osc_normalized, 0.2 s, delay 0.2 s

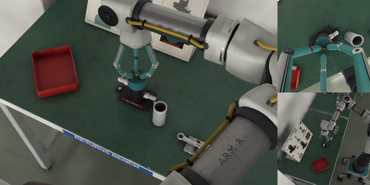R 531 7 124, 0 0 -100, -89 -46 0, 18, tips 0 -14 200, 15 7 199, -13 7 199. Base. Camera 39 -253 845, 50 26 -83, 45 -89 0

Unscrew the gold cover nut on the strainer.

[0.000, 0.003, 0.003, 0.006, 0.004, -0.663, 0.77, 0.000, 0.000, 0.000, 0.000, 0.000, 0.000, -0.006, 0.003, 0.006, 0.000, 0.000, 0.000]
